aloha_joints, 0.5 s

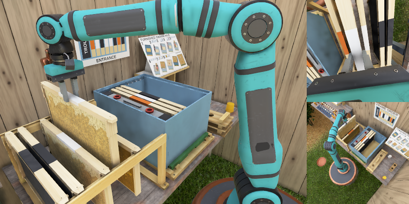R joints -25 8 87 0 84 32, 683 283 436, 0 0 -100, 13 99 0, 27. Base. Camera 95 644 716, 50 -75 -44, -83 -55 -1
[-0.428, 0.145, 1.523, 0.000, 1.473, 0.561, 0.24, 0.000, 0.000, 0.000]

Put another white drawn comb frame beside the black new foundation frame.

[-0.327, 0.097, 1.399, 0.000, 1.640, 0.461, 0.14, 0.000, 0.000, 0.000]
